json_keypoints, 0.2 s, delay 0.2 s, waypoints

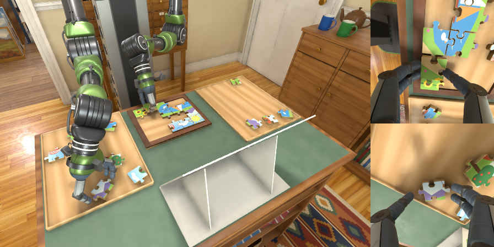R 661 -338 39, 0 1 -100, -62 78 1, 74, tips 0 -46 145, 12 45 146, -12 45 147. L 380 -75 44, -1 1 -100, 100 2 -1, 41, tips 0 29 145, 12 -29 147, -12 -29 146. Base. Camera 1061 -284 585, -64 36 -68, 48 88 2
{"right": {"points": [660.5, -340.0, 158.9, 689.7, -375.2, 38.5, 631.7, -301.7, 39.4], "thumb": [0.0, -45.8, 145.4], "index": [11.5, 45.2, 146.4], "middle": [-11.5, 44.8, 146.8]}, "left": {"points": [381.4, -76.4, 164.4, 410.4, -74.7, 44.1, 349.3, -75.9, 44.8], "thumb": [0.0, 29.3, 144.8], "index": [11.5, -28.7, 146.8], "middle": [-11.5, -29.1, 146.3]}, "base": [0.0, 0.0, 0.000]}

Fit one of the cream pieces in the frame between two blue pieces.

{"right": {"points": [661.5, -338.2, 158.9, 690.7, -373.5, 38.5, 632.6, -299.9, 39.4], "thumb": [0.0, -46.1, 145.4], "index": [11.5, 45.5, 147.1]}, "left": {"points": [380.3, -72.5, 164.4, 402.2, -71.8, 44.2, 356.0, -73.4, 44.7], "thumb": [0.0, 24.5, 143.7], "index": [11.5, -23.9, 145.9], "middle": [-11.5, -24.2, 145.3]}, "base": [-0.1, 0.0, 0.000]}
